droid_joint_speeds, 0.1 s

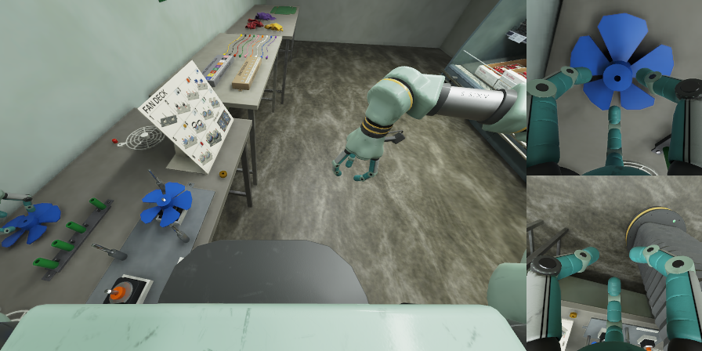R joints 104 53 -103 116 -115 102 50, 442 -258 176, 0 0 -100, -94 35 0, 43, tips 0 -29 146, 26 15 146, -26 15 146. L joints 91 80 -114 47 -103 78 -95, 340 795 65, 3 17 -99, 77 -63 -8, 60, tips 0 38 146, 34 -19 147, -33 -19 147. Torso joints 477. Base. Head 0 52. Camera 100 2 586, 62 0 -79, 0 -100 0

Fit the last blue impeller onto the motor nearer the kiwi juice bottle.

[0.00, 0.00, 0.00, 0.00, 0.00, 0.00, 0.00, 0.70, 0.000, 0.000, 0.000, 0.000, 0.000, 0.000, 0.000, 0.000, 0.000, -0.35, -0.13, 0.05, -0.20, 0.33, -0.24, -0.03, 0.65, 0.000, -0.056, 0.005, -0.054, 0.030, 0.000, 0.054, 0.030, 0.000, 0.000, 0.000, 0.000, 0.00, 0.00, 0.00]
